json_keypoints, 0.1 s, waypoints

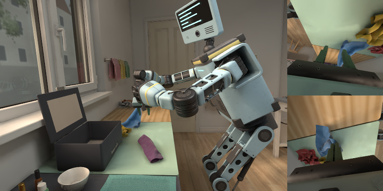R 588 -119 163, 6 0 -100, -100 0 -6, 2. L 530 97 131, -1 -58 -81, 100 -1 0, 46. Base. Camera 396 1146 389, 12 -98 -14, -99 -12 -5
{"right": {"points": [580.8, -118.6, 283.2, 598.7, -119.1, 164.0, 576.9, -119.0, 162.7]}, "left": {"points": [530.7, 166.8, 228.2, 562.8, 96.5, 130.7, 497.3, 97.4, 130.5]}, "base": [0.0, 0.0, 0.000]}

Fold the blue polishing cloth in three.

{"right": {"points": [561.2, -111.1, 324.6, 577.4, -112.1, 205.3, 557.4, -112.1, 204.2]}, "left": {"points": [524.0, 178.6, 221.1, 556.0, 100.6, 129.7, 490.5, 101.5, 129.5]}, "base": [0.1, 0.2, 0.000]}
